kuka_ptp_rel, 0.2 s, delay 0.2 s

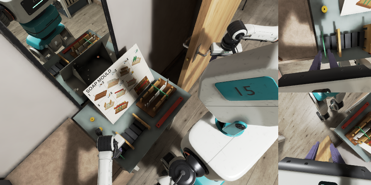R joints 135 71 -104 127 -61 105 -78, 305 -295 1086, 0 0 -100, 70 71 0, 48. L joints 84 93 -81 128 -88 93 47, 310 394 937, 0 0 -100, 19 -98 0, 26. Torso joints 354. Base. Camera 114 339 1856, 39 -25 -89, -62 -78 -5

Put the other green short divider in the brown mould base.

R: PTP_REL {A1 0.01, A2 0.05, A3 0.00, A4 0.02, A5 -0.01, A6 0.01, A7 -0.01}
L: PTP_REL {A1 -2.43, A2 -0.07, A3 -1.78, A4 -0.07, A5 -2.55, A6 -3.37, A7 0.04}
